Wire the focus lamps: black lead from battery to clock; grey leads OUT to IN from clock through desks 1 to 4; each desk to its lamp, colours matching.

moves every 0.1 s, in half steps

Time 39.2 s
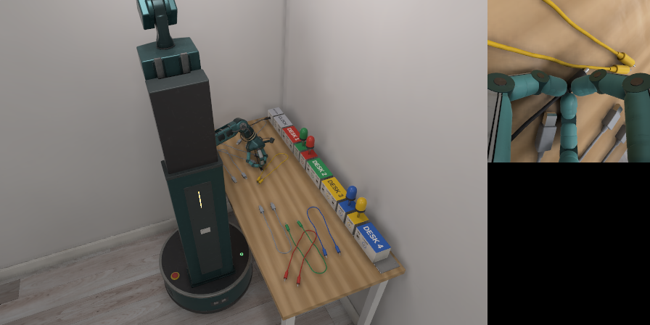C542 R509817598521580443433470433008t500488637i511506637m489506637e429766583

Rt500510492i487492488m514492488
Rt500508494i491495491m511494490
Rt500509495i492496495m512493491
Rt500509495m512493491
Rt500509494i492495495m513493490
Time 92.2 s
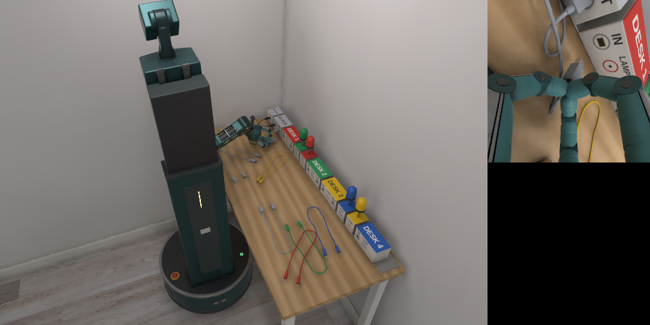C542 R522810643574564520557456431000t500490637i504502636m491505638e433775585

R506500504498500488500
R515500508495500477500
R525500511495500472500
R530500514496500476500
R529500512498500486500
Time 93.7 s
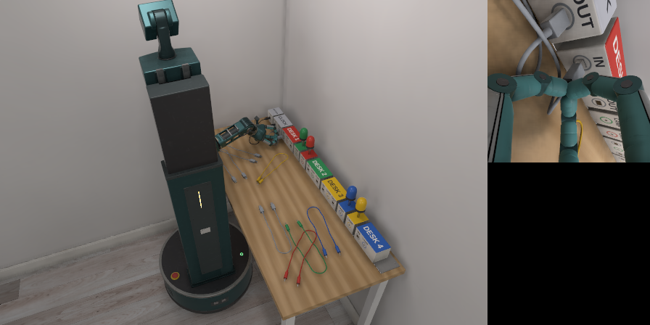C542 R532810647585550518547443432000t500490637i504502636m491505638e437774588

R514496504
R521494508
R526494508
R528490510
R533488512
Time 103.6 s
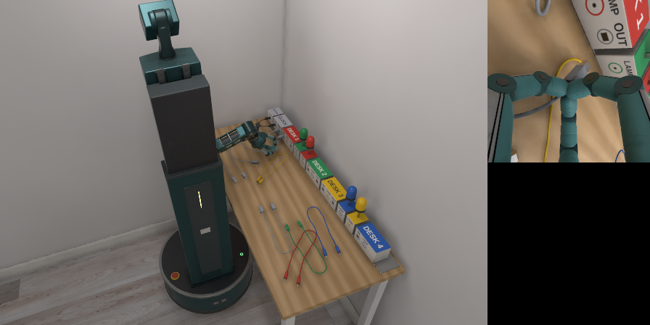C542 R527808621571569513556455431001t500490637i504503635m491505637e435775582

R518510503496486495500
R509504501
hold
hold
hold
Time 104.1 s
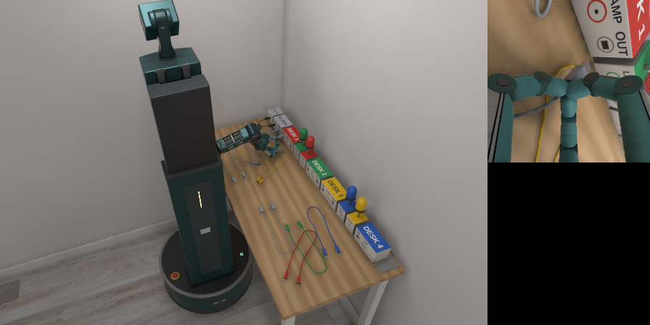C542 R530810622572567517561452437001t500490637i504503636m491505637e437775582

hold
hold
hold
hold
hold
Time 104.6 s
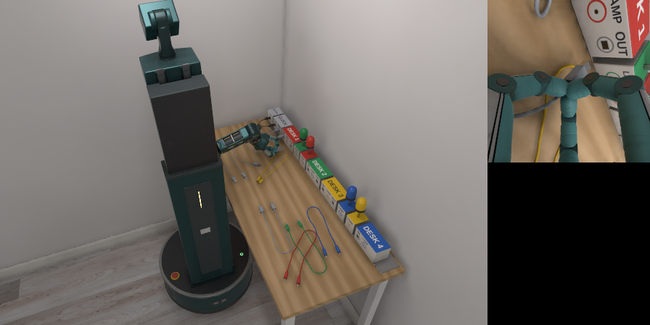C542 R530810622572567517560452437001t500490637i504503636m491505637e437775583

hold
hold
hold
hold
hold
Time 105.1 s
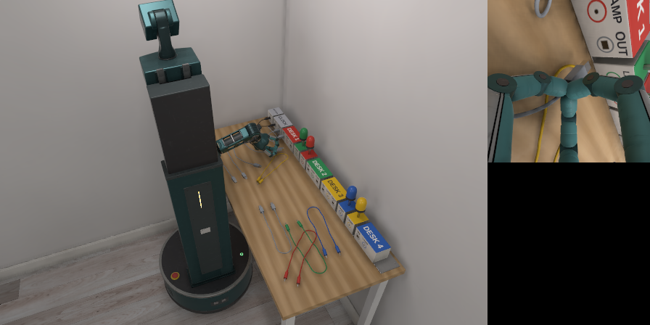C542 R530810622572567517560452437001t500490637i504503636m491505637e437775582

hold
hold
hold
R514498506501496496500
R530498509502494493500
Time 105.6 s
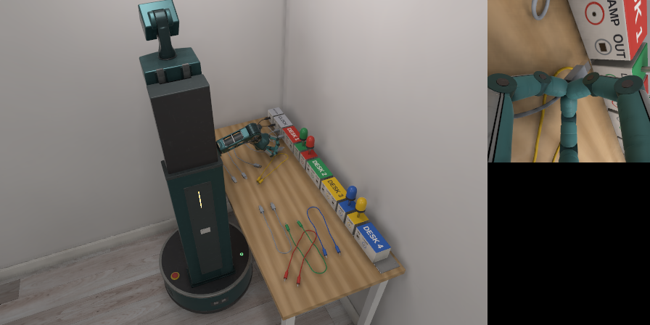C542 R532810623573566518561451438001t500490637i504503636m491505637e437775583

R538498513502496493500
R538498513
R529498512
R521500508
R517500507
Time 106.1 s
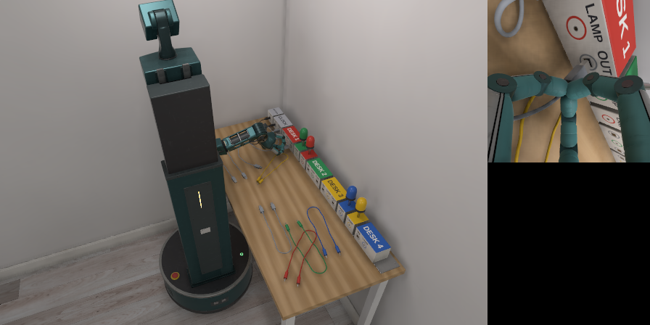C542 R539810625574564520560450438001t500490637i504503636m491505637e444773585

R514500506
hold
R507498502t500519484i479488478m523487476
Rt500521481i477487474m525485472
Rt500523479i475486471m527484469
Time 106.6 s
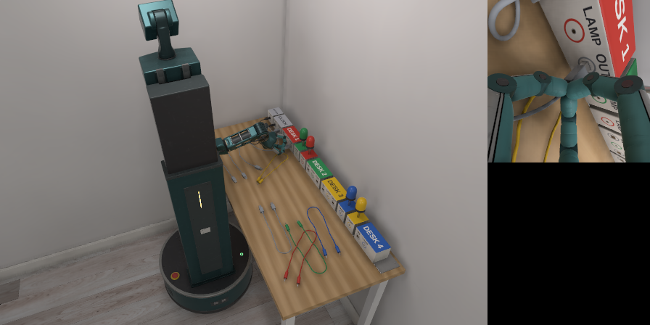C542 R541810626574565520560450438001t500490637i504503635m491505637e446772585

hold
hold
hold
hold
R512496505
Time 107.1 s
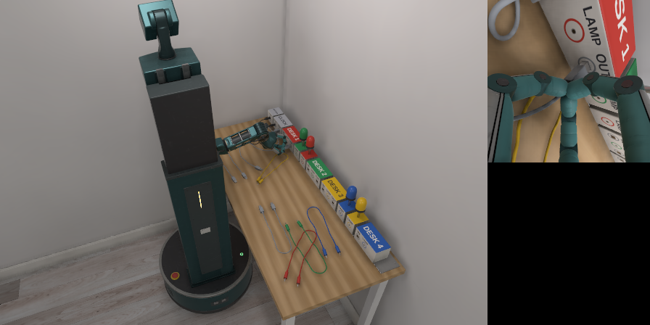C542 R541810626574565520560450438000t500490637i504503636m491505637e446772585

R519494506
R521496508
R526492510
R531490511
R531492511501500497500
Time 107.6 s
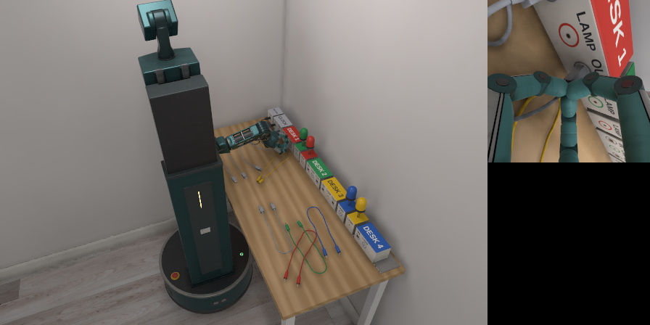C542 R543809627573566519561451438001t500490637i504503635m491505637e449771586

R531490511
hold
R524492509
R516496505
R507498502
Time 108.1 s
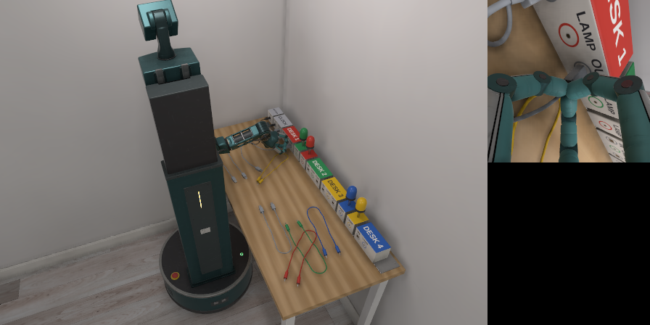C542 R543809627573565520561450438000t500490637i504503635m491505637e449771586

R502502499
R500502500
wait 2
Rt500521481i477487474m525486472
Rt500511489i488493487m515491484
Rt500500497i503502498m502499496
Rt500495499i508505501m496502499
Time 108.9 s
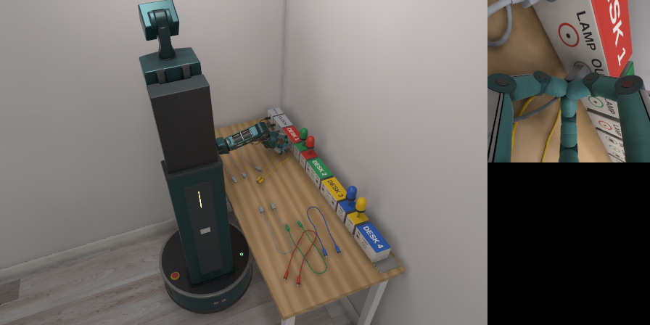C542 R543810627574564520560450438001t500490636i505503635m491505637e447772586

Rt500494500
Rt500494501m495503500
Rt500498500m498501500
hold
R500498500t500496500i506503500m496502500
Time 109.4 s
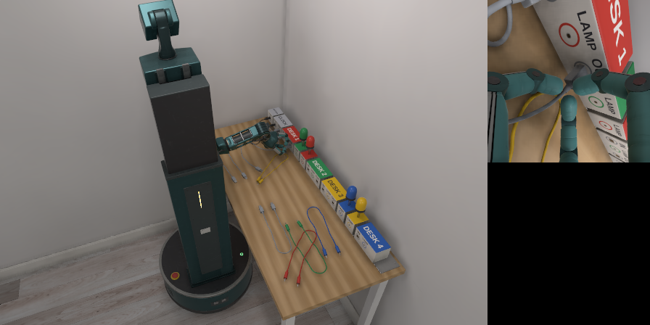C542 R543810627574564520560450438014t500484636i512507636m487508636e447772586

R497492499
R495484497
R492474496
R486472494503506501500
R476476491506514506500
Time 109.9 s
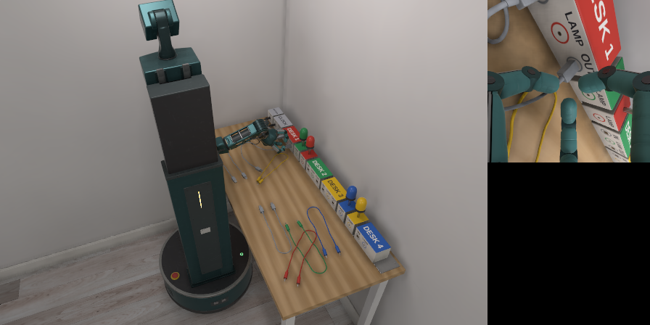C542 R540804625574564519559451435024t500480636i518510636m483510636e446772585

R464482486509524510500
R451482480511534513500
R438484472513540515500
R431486468513546515500
R426492465511548513500
